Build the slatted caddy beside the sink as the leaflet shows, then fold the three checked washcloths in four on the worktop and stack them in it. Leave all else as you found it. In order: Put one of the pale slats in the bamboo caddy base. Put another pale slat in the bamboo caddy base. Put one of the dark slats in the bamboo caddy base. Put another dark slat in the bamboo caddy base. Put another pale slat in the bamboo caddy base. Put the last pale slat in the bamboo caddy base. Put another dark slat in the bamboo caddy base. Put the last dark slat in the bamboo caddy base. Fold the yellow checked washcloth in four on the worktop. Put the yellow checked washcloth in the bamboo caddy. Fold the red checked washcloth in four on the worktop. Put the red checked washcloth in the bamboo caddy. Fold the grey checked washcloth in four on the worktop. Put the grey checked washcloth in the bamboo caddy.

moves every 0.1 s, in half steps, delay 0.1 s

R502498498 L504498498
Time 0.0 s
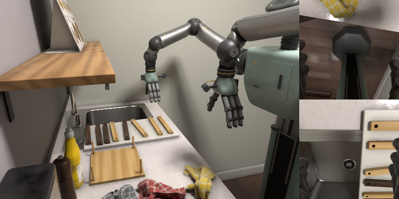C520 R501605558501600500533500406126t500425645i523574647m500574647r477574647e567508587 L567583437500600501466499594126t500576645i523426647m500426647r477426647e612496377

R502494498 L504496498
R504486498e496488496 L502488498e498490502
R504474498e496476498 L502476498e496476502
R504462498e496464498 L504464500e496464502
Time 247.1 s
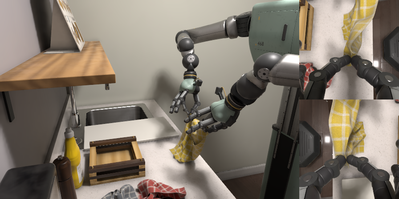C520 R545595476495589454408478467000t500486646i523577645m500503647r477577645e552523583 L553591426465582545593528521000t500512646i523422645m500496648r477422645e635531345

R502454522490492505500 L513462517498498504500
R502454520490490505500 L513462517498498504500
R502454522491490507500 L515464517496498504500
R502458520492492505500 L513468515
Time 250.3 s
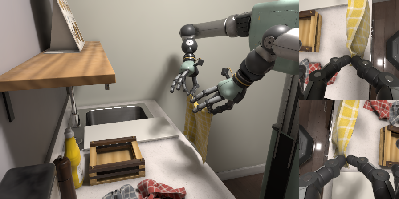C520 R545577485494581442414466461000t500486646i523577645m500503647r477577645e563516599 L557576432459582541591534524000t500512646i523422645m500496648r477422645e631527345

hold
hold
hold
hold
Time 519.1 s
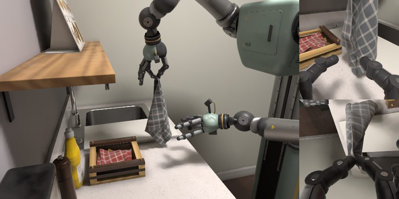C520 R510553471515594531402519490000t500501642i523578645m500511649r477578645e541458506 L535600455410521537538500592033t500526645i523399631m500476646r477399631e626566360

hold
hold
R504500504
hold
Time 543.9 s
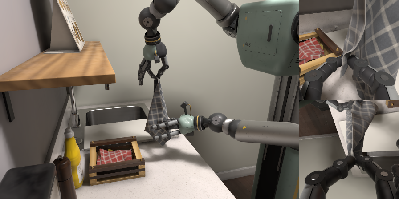C520 R510553471515594531402519490000t500501642i523578645m500511649r477578645e541458507 L513605461410521537538500592000t500506646i523414642m500491647r477415642e612569370

Li500502501
Li500502501r500504502
Lr500502501
hold
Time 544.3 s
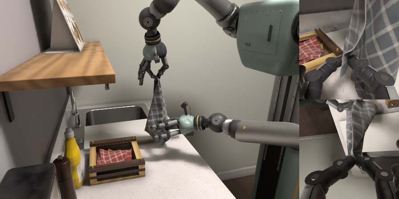C520 R510553471515594531402519490000t500501642i523578645m500511649r477578645e541458507 L513605461410521537538500592000t500506646i523419644m500491647r477421645e612570370

hold
Li500501500
hold
Li500501500
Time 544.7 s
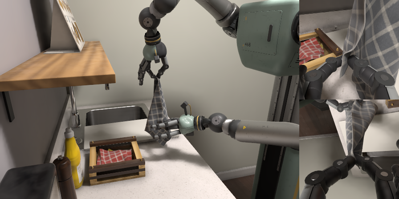C520 R510553471515594531402519490000t500501642i523578645m500511649r477578645e541458507 L513605461410521537538500592000t500506646i523421645m500491647r477422645e612570370

Li500502501
hold
hold
hold
hold
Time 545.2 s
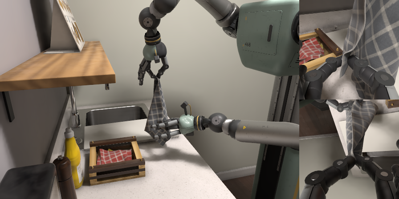C520 R510553471515594531402519490000t500501642i523578645m500511649r477578645e541458507 L513605461410521537538500592000t500506646i523423645m500491647r477422645e612570370

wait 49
R504498504498498500500 L504498500498502500500
R506498505496496500500 L508496497
R509498507494494499500 L511492493496504500500
R513498507494490501500 L515490491494506497500
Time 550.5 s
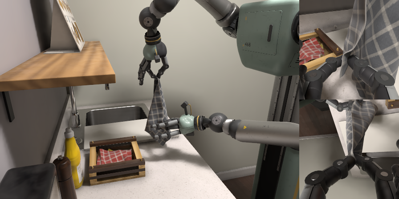C520 R510553471515594530403519488000t500501642i523578645m500511649r477578645e541458508 L514605461410521538539500592000t500506646i523423646m500491647r477422645e613569369

R515496509490486501500 L517484487492508497500e499470468
R517496512488482501500 L522484482492510497500e501464464
R519496514486480501500 L524480478490510497500e508460459
R521498514486480501500 L528480478490512497500
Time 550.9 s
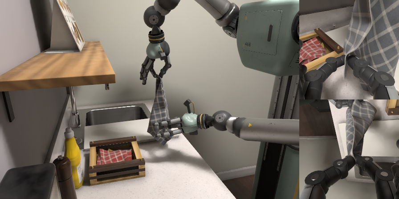C520 R513553473512596525404517477000t500501642i523578645m500511649r477578645e540455517 L517602458413525542544504590000t500506646i523423646m500491647r477422645e613563362

R521498514486482501500e502488550 L528478478490512497500
R521498512484482501500 L526480478488512495500
R521498512484484501500t500521487 L526478478488514495500
R521502512484486501500 L528478480488514497500
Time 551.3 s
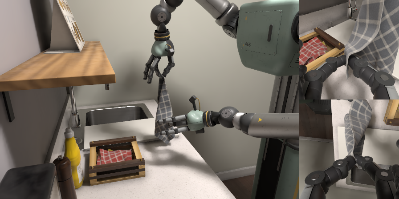C520 R517553475508599515409513462000t500501642i523578645m500511649r477578645e540453528 L523598453417531547552510585000t500506646i523423646m500491647r477423645e617555354

R521504510484488501500e489514553 L528480480490512497500
R521504510484488499500e483526555 L526480480490512495500
R521506512486490499500m500454466e487526553 L526480480488514495500
R521506512486492499500 L524480482488514497500
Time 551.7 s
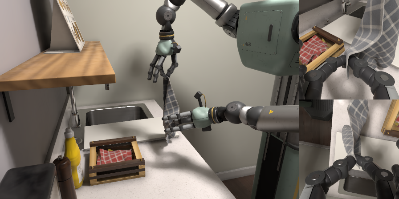C520 R521554476507600504413508451000t500501642i523578645m500511649r477578645e538455541 L528594448423537552560515579000t500506646i523423646m500491647r477423645e621545347

R521508510484492499500 L526480482490512497500
R521510510484492499500 L528480482490512497500
R523512510484494499500 L528484482488514495500
R523512508484496499500 L526484482488514495500
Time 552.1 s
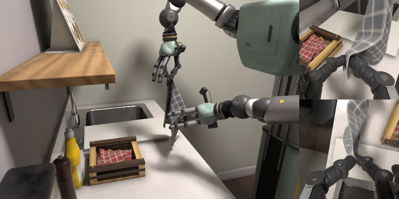C520 R525556478508600494416503445000t500501642i523578645m500511649r477578645e537459552 L534590444429543555567519571000t500506646i523423646m500491647r477423645e625536341

R521512508484496501500 L524484484488512497500
R521514508486498501500 L524484484488512497500
R522518506484498499500 L525486484490512495500
R522518506484500499500 L525486484490512495500
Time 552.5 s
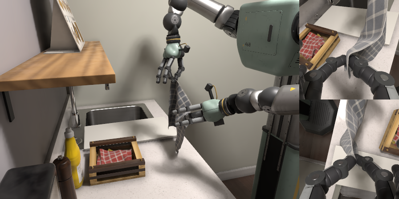C520 R529559479508598483418497443000t500501642i523578645m500511649r477578645e537464562 L539587440435550558574523563000t500505646i523423646m500491647r477423645e629529338

R522518506484500501500 L525488484488514497500
R524520506484500501500 L525488486488514497500
R524522506484502499500 L523490486490512495500
R524524506484504499500e507526535 L523490486490512495500
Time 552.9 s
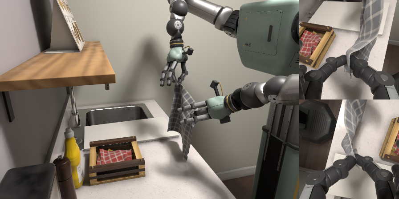C520 R534564480508595472418490444000t500501642i523578645m500511649r477578645e538470571 L544585436442556559580526553000t500505646i523423646m500491647r477423645e632523336

R524526504484504501500e507526533 L523490488488514497500
R522524502486502503500e503536532 L525490488488514497500
R522526502486502501500e503540532 L525492488488512495500
R522526502484504501500e509536535 L523492488488512495500
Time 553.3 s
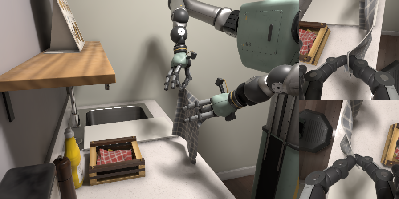C520 R538569480507592461417484447000t500501642i523578645m500511649r477578645e539477578 L550583433450563560586527543000t500505646i523423646m500491647r477423645e635518335

R524528502484506503500 L523492490490512497500
R524530500484504503500 L523492490490512497500
R522528500486504501500 L523492490490512497500
R520524500488504501500 L519494492490510497500
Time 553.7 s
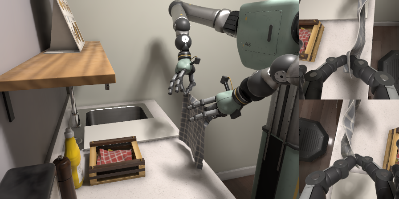C520 R543576480505587450415477452000t500502641i523578645m500511649r477578645e541485585 L554582431457568559590528533000t500505646i523423646m500491647r477423645e637515335

R518520500490504501500 L517496493492510497500
R514516501492504501500 L514496495494508497500
R510510501494502501500e507532517 L510496497494504497500
R508508501494500501500e507530513 L506496501496502498500
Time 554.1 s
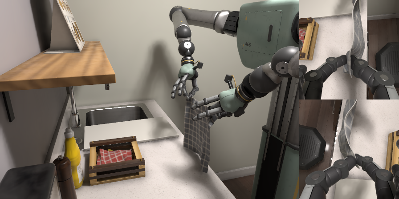C520 R546581479503583444414473457000t500502641i523578645m500511649r477578645e543494590 L558581429462573557593528525000t500505646i523423646m500491647r477423645e637514335

Re504514504 L504498500
L502500500500502500500
hold
hold
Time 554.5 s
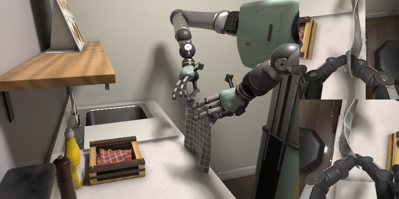C520 R547581479503581442414472457000t500502641i523578645m500511649r477578645e544495591 L558581429464574557593528524000t500505646i523423646m500491647r477423645e636513335

hold
hold
hold
R502498500
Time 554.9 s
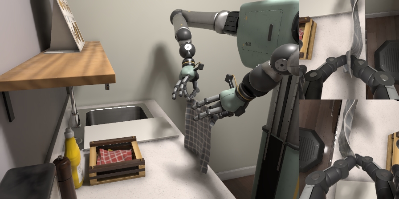C520 R547581479503581442414472457000t500502641i523578645m500511649r477578645e544495591 L558581429464574557593527524000t500505646i523423646m500491647r477423645e636513335

hold
hold
hold
hold
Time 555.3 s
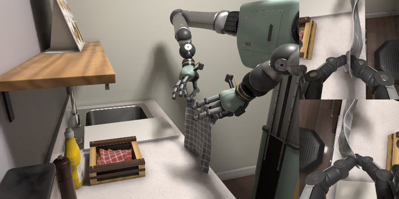C520 R547581479503581442414472457000t500502641i523578645m500511649r477578645e543495591 L558581429464574557593527524000t500505646i523423646m500491647r477423645e636513335

hold
hold
hold
hold
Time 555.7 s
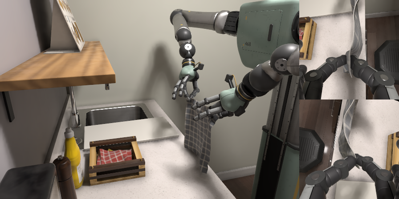C520 R547581479503581442414472457000t500502641i523578645m500511649r477578645e543495591 L558581429464574557593527524000t500505646i523423646m500491647r477423645e636513335

hold
hold
hold
hold
hold
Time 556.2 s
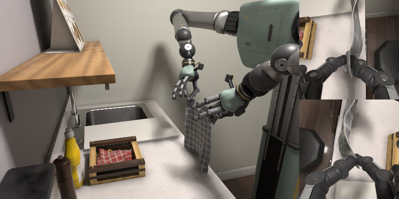C520 R547581479503581442414472457000t500502641i523578645m500511649r477578645e543495591 L558581429464574557593527524000t500505646i523423646m500492647r477423645e636513335

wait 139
R504498502502500498500 L506498503500500498500
R508500503502500496500 L510498503
R514500503503500494500 L514498503503500494500
R520500506503500492500 L518500504503500490500
R523498508503500488500 L524500504503500488500
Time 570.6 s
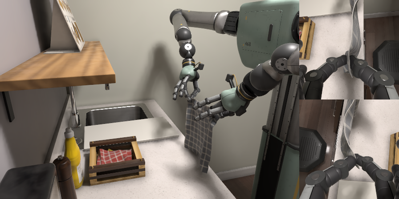C520 R548581479505582443413475457000t500502641i523578645m500511649r477578645e543495591 L560581429466574558594525524000t500505645i523423646m500492647r477423645e637513335

R527500510505500484500 L528498506505500486500
R529500509506500482500 L530498507506500482500
R529500509505500484500 L532500507506500482500
R527504510505500484500 L530502507505500484500t500472482
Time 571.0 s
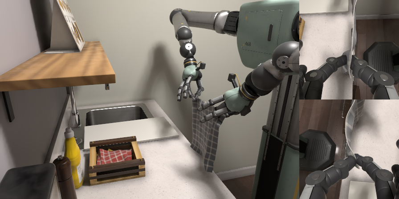C520 R553581481513583446411486456000t500502641i523578645m500511649r477578645e543494590 L565581430473575560596514525000t500504645i523423646m500492647r477423645e637513335

R527506508505498484500 L528506506503500486500
R524510506505498488500 L524512506503500488500
R518516506503500492500 L520516506503502490500
R512524505503500494500 L514522503503502494500
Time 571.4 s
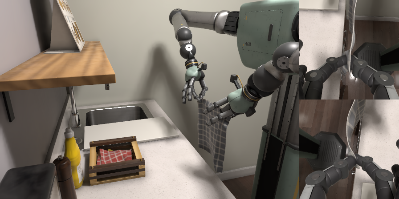C520 R559583483523583450411497455000t500502641i523578645m500511649r477578645e541496589 L571583431482576563597502525000t500504645i523423646m500492647r477423645e637513335

R508530505 L508528503
R506532503 L506532503
R504532500 L506532503
R502534500 L504534500e490506501
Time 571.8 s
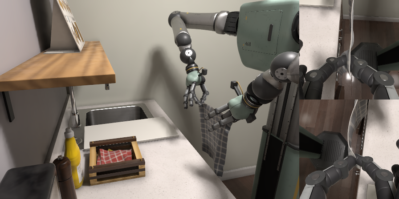C520 R561589483525583450411500455000t500502641i523578645m500511649r477578645e540499588 L573588432484575564597500524000t500504645i523423646m500492647r477423645e637515335

R502532502e498534500 L500532500
R496530502500502502500e498532502 L494528499498498502500
R490526499497502506500e496518496 L492526499496498504500
R486522497497500508500e497512494 L486524497495500506500
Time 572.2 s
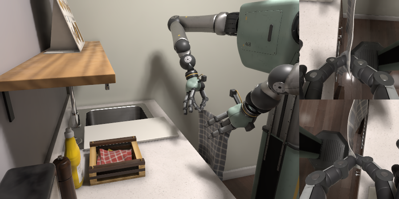C520 R560596483524583450411499455000t500502641i523578645m500511649r477578645e540505587 L572596431483576563597501525000t500504645i523423646m500492647r477423645e635517335

R482520496497500508500 L482522494495500508500
R478518494499500510500 L478518494495500510500
R474518494499500510500 L476516496493500509500
R474518494497500510500 L474518494493498509500
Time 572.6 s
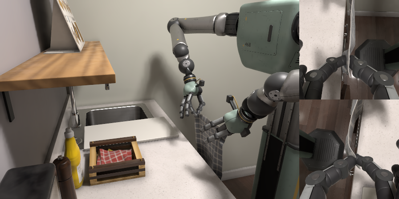C520 R555602482518584449411492455000t500502641i523578645m500511649r477578645e539508586 L567601430478577560597508525000t500504645i523423646m500492647r477423645e631520336

R472516494497502510500 L472516494493498507500
R470514493499502510500 L472514494493500507500
R470514493499502508500 L468514493493500507500
R468514493499502508500 L468514493495500506500
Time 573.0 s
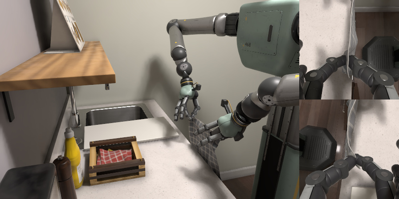C520 R549605480513584448411486456000t500502641i523578645m500511649r477578645e538509585 L562605429474579556596513525000t500504645i523423646m500492647r477423645e629522336

R469512491499502508500e489498485 L466512493495498506500
R469510491499502506500e489498485 L468512493493498505500
R466512493499502506500 L469512491493498505500
R466512493501502506500 L467512491494498503500
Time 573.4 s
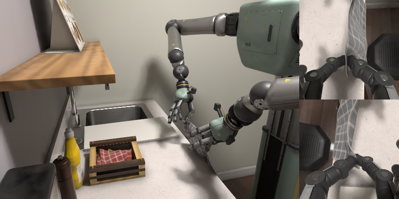C520 R541609478507585447412481457000t500502641i523578645m500511649r477578645e536510582 L553608427471580553595519525000t500504645i523423646m500492647r477423645e623524338

R467510491501502506500 L466510493494500503500
R469512491499502506500 L464512493493500505500
R468512493499502506500 L466512493493498505500
R466512493499504508500 L466512493494498503500
